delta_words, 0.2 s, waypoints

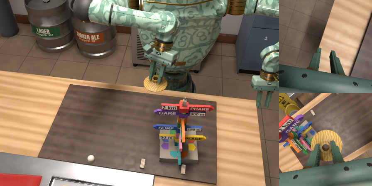R 56 820 829, -18 94 -29, -86 0 52, 27. L 502 974 826, -2 94 -35, -100 0 5, 24. Base. Camera 1890, 0 74 68, 100 1 0

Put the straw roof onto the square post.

R right 47 up 77 near 32 ccw 5 close 6 L right 0 tipaway 0 B500500500
